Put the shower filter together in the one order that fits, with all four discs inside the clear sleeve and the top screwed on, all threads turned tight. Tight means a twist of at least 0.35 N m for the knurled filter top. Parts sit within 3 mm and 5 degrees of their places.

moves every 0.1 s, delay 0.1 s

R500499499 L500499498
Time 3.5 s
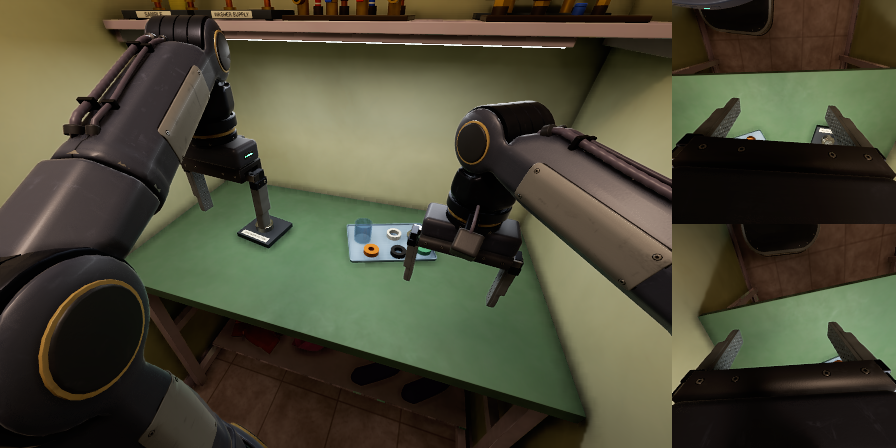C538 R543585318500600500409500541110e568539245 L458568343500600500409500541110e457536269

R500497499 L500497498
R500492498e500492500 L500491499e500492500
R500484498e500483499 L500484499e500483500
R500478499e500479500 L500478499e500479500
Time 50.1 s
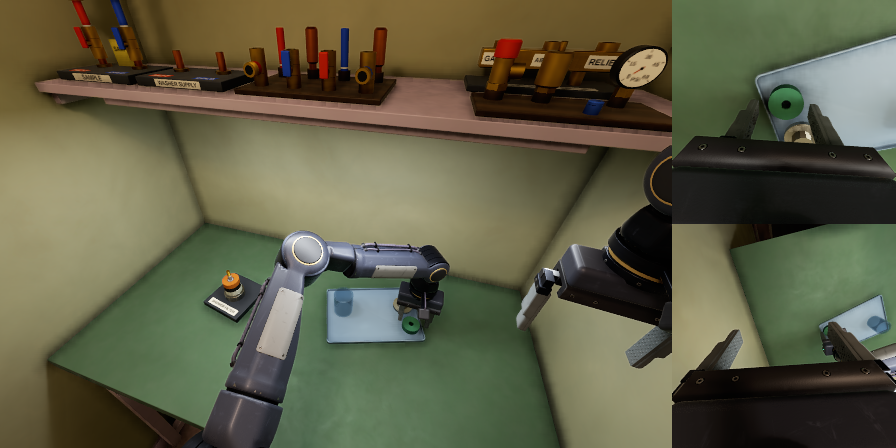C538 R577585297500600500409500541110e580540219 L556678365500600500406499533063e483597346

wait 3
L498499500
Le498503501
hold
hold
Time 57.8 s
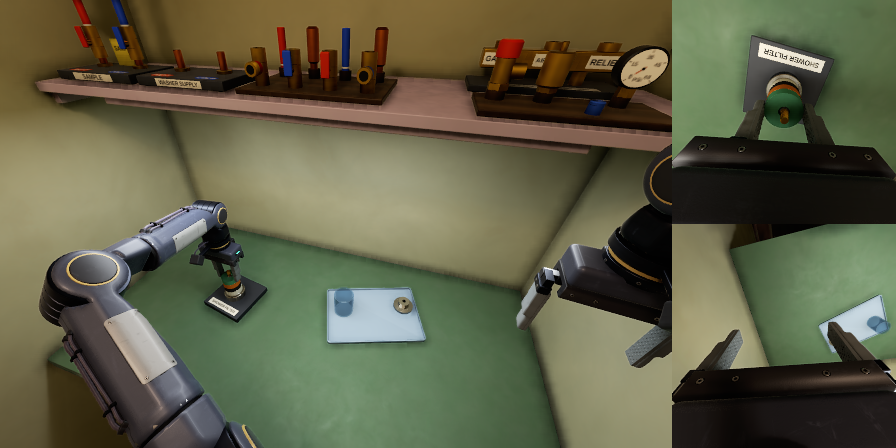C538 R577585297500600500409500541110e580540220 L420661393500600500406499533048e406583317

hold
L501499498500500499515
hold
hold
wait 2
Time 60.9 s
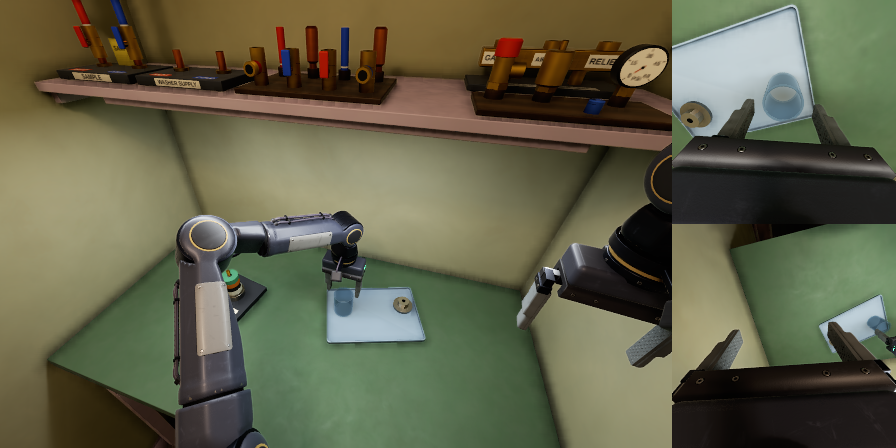C538 R577585297500600500409500541110e580540220 L506664381499600500406499533074e442584341

hold
hold
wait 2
L499499499
hold
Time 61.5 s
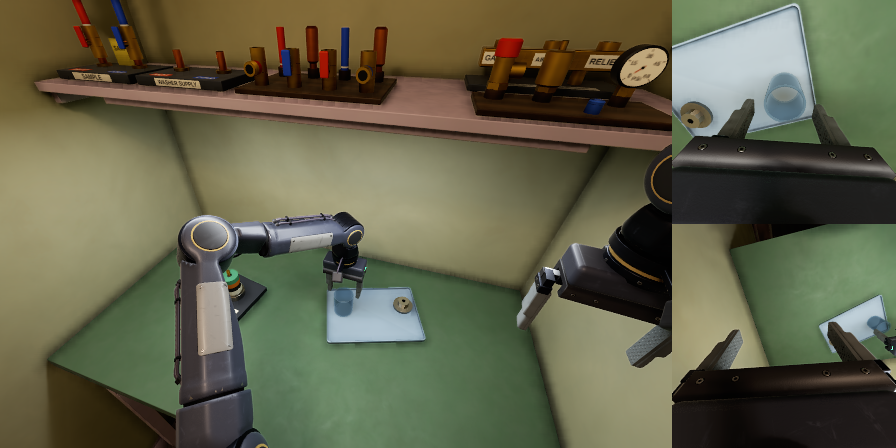C538 R577585297500600500409500541110e580540220 L506664381500600500406500533074e442584341

L499499499
hold
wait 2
L500508500
L501516500e500512506
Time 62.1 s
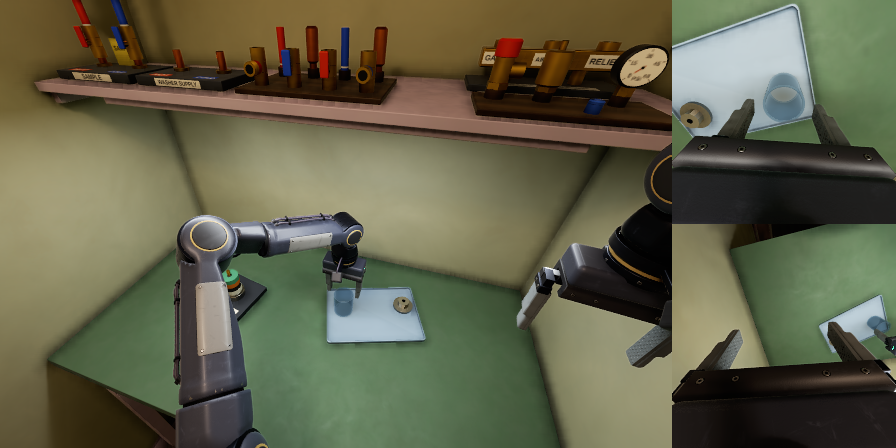C538 R577585297500600500409500541110e580540220 L506664381500600500406500533074e442584341

L501520499
L500519499
L500516499
L500511498
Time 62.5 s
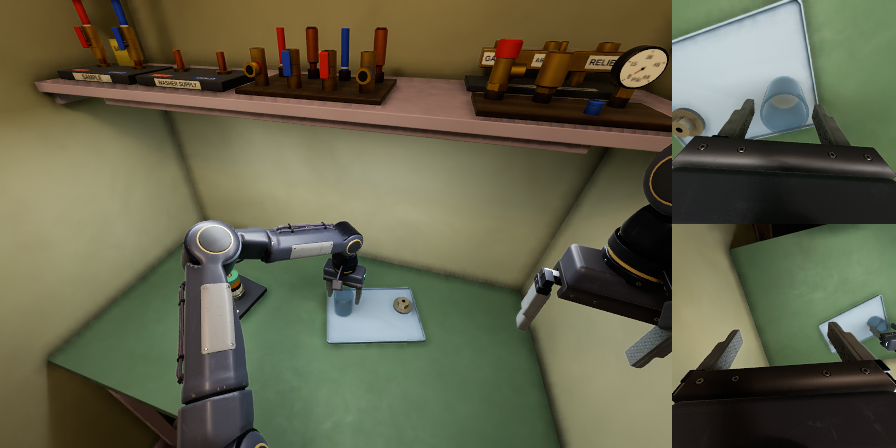C538 R577586297500600500409500541110e580540220 L506672381499600500406500533074e442589343

L500505499
hold
hold
L500499499500500500482
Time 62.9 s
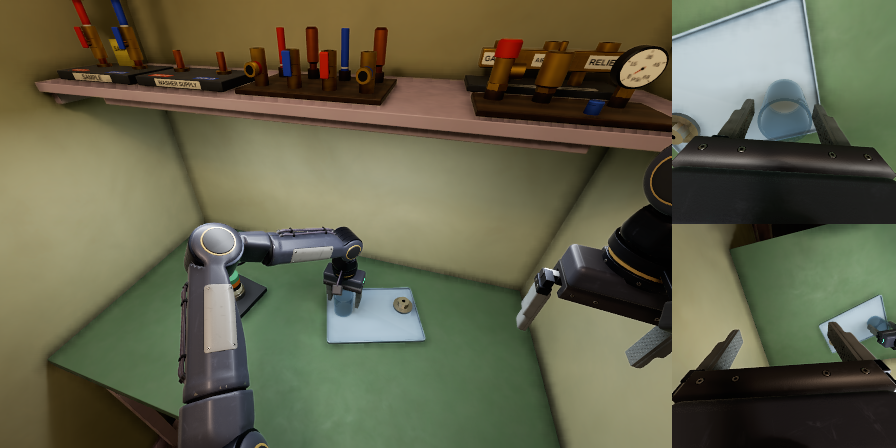C538 R577585297500600500409500541110e580540220 L506676381500600500406500533074e443590344

hold
hold
hold
hold
hold
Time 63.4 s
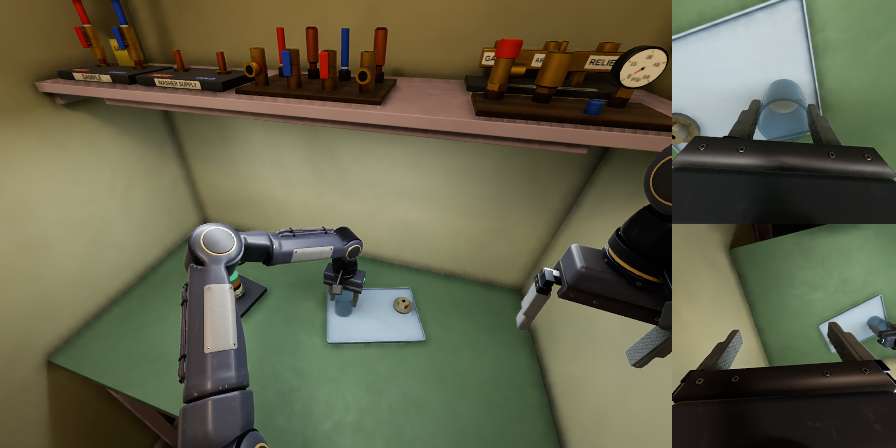C538 R577585297500600500409500541110e580540220 L506676381500600500406500533059e443591344

L500491499500500499497
L499482499
L496471499
L491464500e493484490
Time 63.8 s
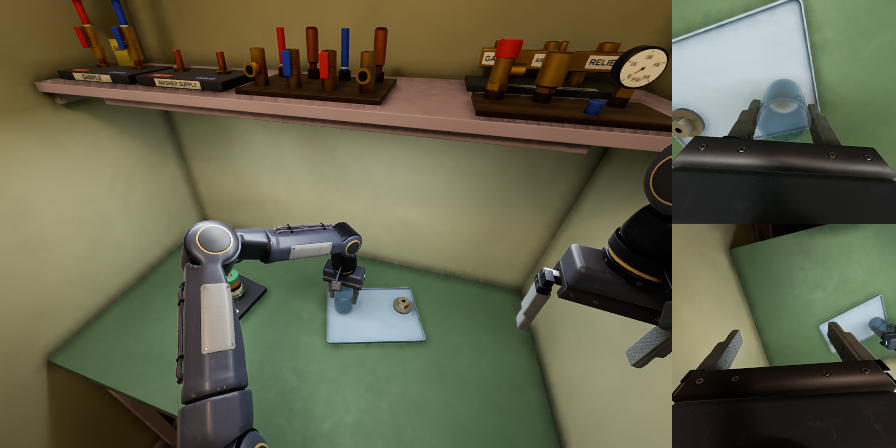C538 R577585297500600500409500541110e580540219 L506671381500600500406500533059e442589343

L480461502e486483487
L468466503e480483484
L459473504e476485482
L454479505e475489482
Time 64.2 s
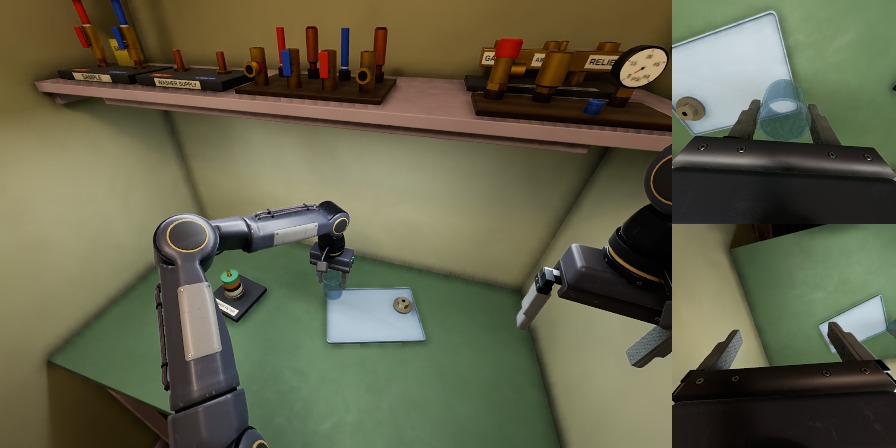C538 R577585297500600500409500541110e580540220 L495655383501600500406500533059e436580337

L452485505e476491482
L452488505e477493482
L451489505e479494482
L450489506e480495482
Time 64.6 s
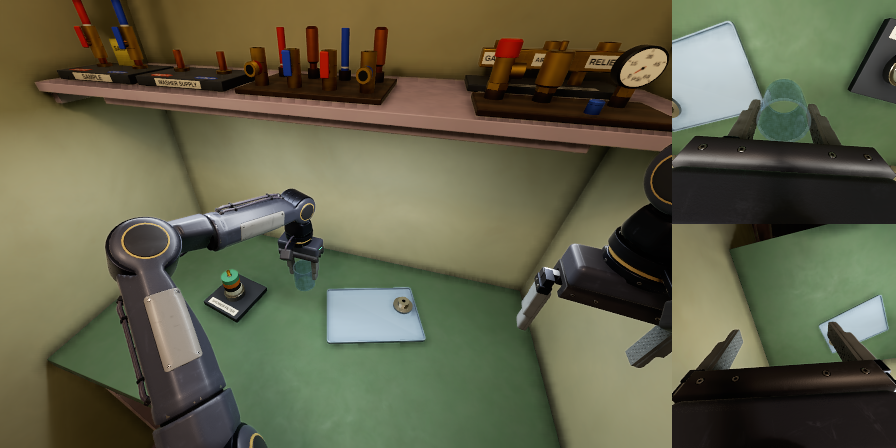C538 R577585297500600500409500541110e580540220 L474649385501600500406501533059e425576328

L452489506e483496484
L450489505500500501500e484497485
L451489505
L452489505
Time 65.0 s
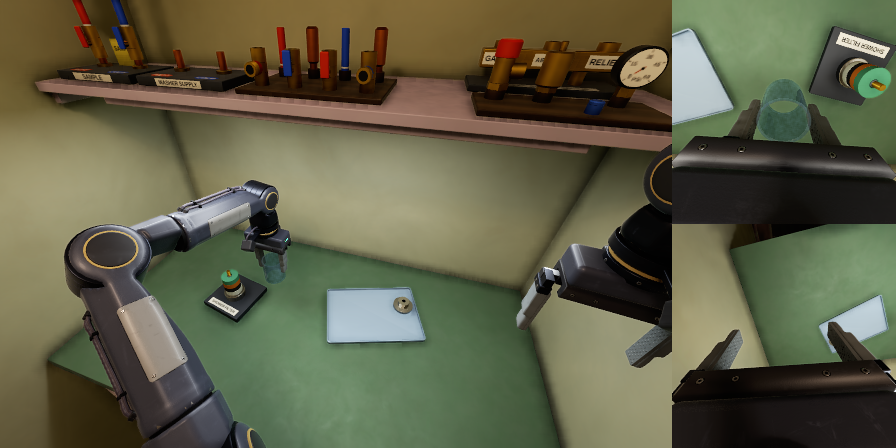C538 R577585297500600500409500541110e580540220 L453645388500600500406500533059e417574321

L452489505
L451490505e489504492
L454493505e489507495
L457497505e491508497
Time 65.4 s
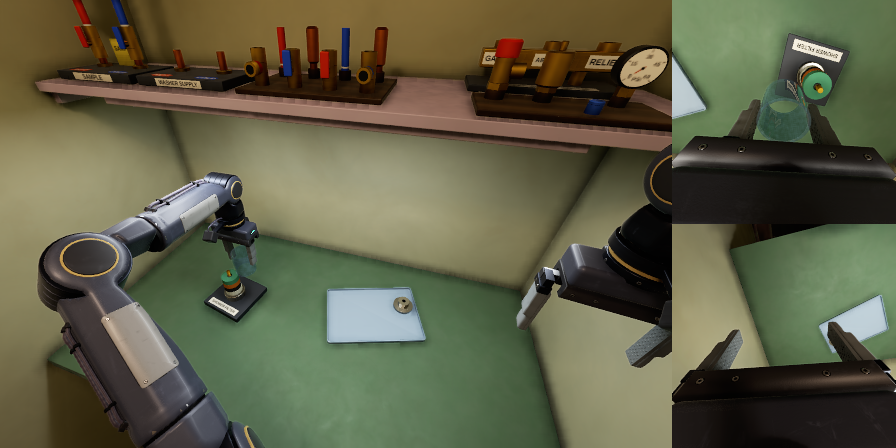C538 R577585297500600500409500541110e580540220 L432641391500600500406500533059e412574316

L469503503
L481508501
L492505500
hold
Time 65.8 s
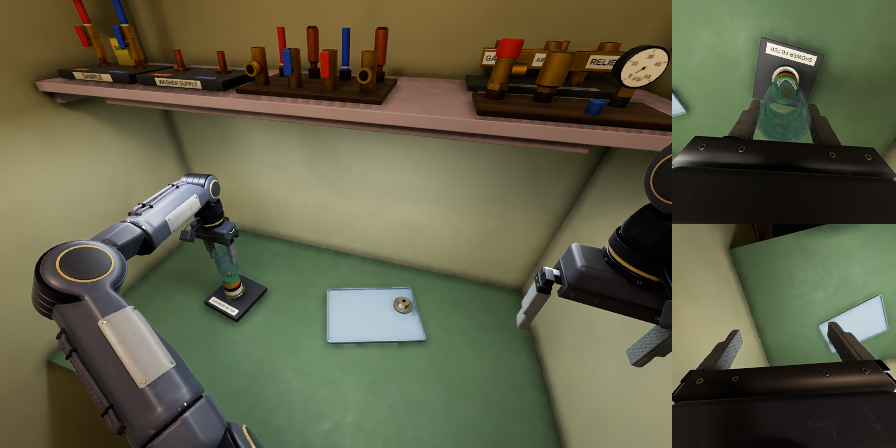C538 R577585297500600500409500541110e580540220 L420643393500600499406500533059e409577315

hold
hold
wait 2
L502499498
hold
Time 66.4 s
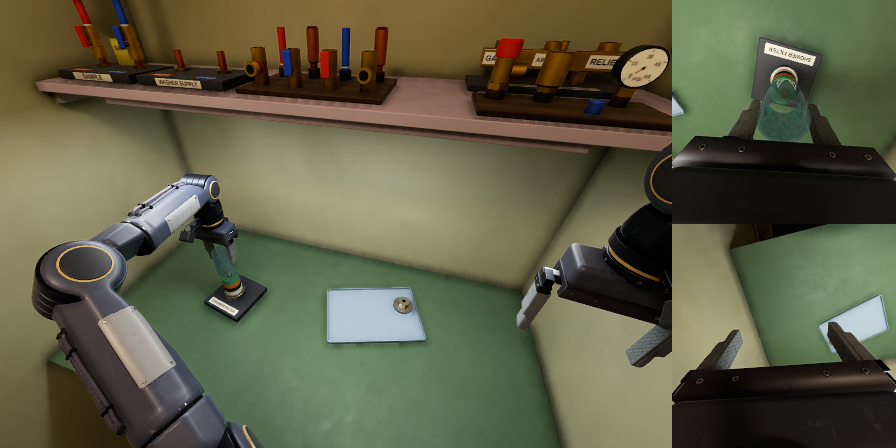C538 R577585297500600500409500541110e580540220 L419643393500600500406500533059e409577315

L501498499
hold
hold
L500505498
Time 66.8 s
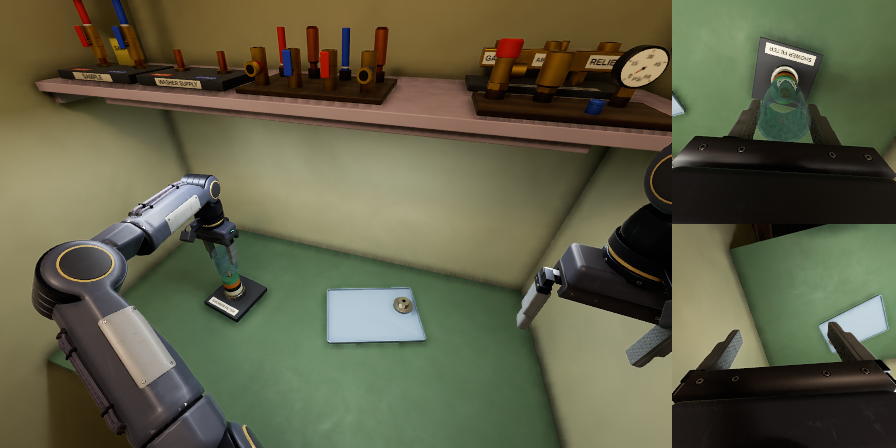C538 R577585297500600500409500541110e580540220 L420643393500600500406500533059e409577315

L500511498
L500514499
L500513499
L500513499
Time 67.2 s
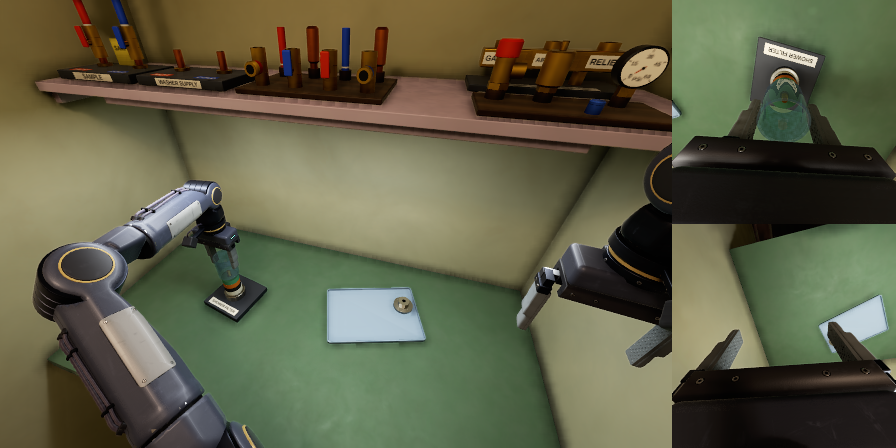C538 R577585297500600500409500541110e580540220 L420647393500600500406500533059e408578316

L500513498
L501514498
L501514498
L500514499
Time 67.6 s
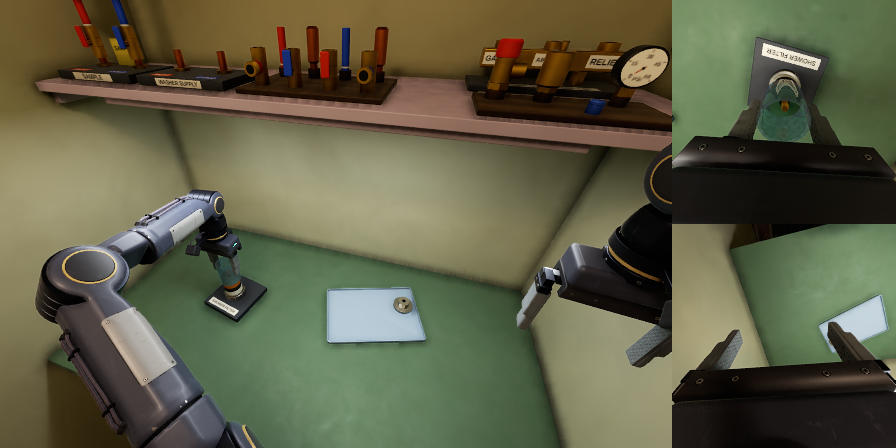C538 R577585297500600500409500541110e580540220 L420654392500600500406500533059e407581316

L500513499e496509502
L501513499
L501513499
L501513499
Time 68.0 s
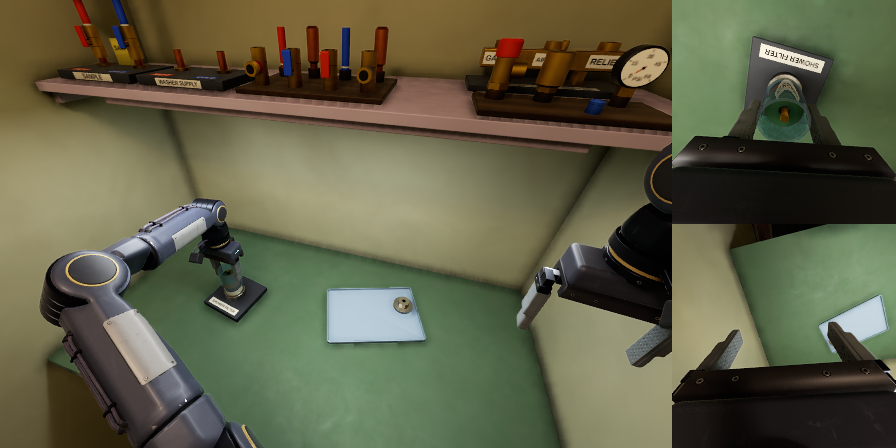C538 R577585297500600500409500541110e580540220 L420661393500600500406500533059e406584317

L501512499
L500511499
L500508499
hold
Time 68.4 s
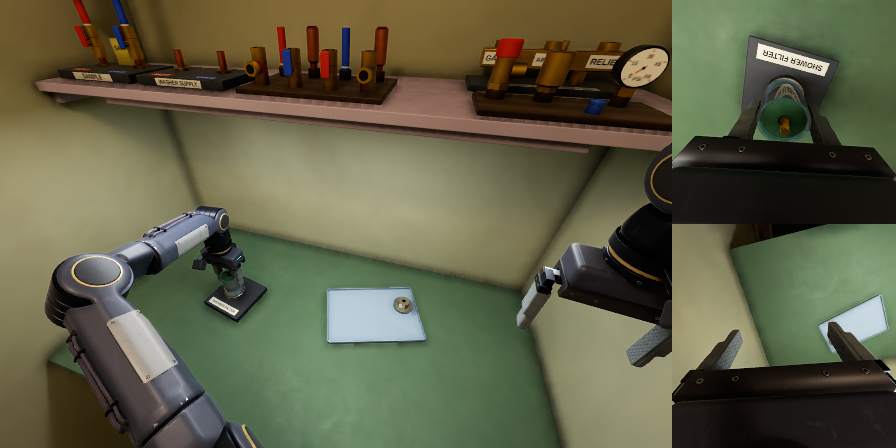C538 R577585297500600500409500541110e580540220 L420666393500600500406500533059e405586318

L501501498
hold
hold
L500499499
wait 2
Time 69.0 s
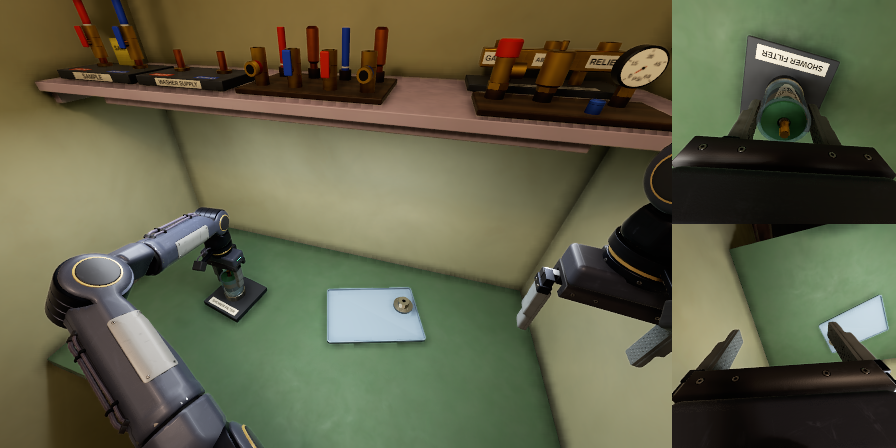C538 R577585297500600500409500541110e580540220 L419667393500600500406500533059e405587319

hold
L501499499500500500515
hold
hold
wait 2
